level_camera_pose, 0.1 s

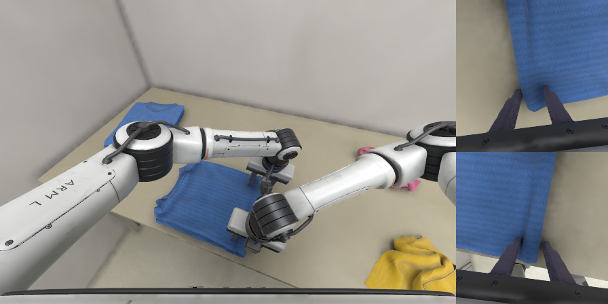R 47 553 119, -13 99 5, 93 14 -34, 49. L 110 552 302, -11 99 11, -93 -14 34, 48. Base. Head 0 50. Camera 1370, 0 77 64, 100 0 0
R512638280487599505593514466049 L528638326489599511407486534048 B500500500 E500500

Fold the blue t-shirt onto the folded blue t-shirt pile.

R511639280487599505593514466028 L527639326489599511407486534029
